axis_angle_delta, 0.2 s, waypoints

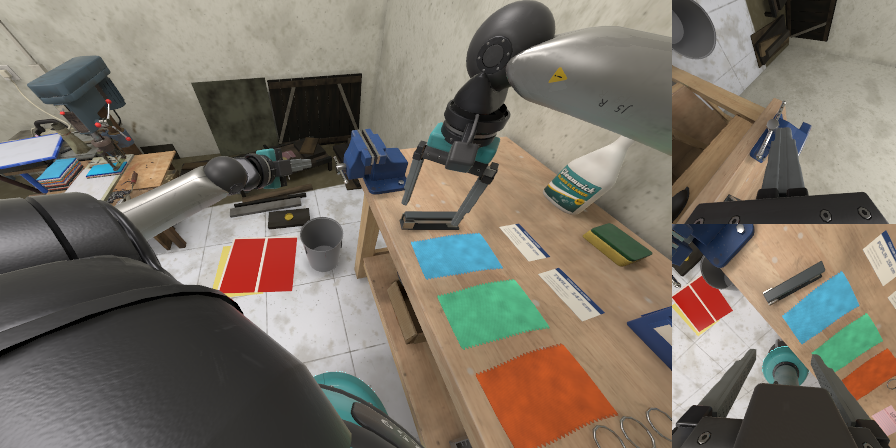R 398 50 970, 0 0 -100, 0 -100 0, 80. L 444 376 908, 91 -4 -41, 39 39 83, 0. Camera 74 42 1259, 53 35 -77, 55 -84 0

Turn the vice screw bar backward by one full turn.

right position: 0.0 0.0 0.0
left position: 2.1 -0.1 -0.5; rotation: 0.52 -0.73 -0.45 14.5
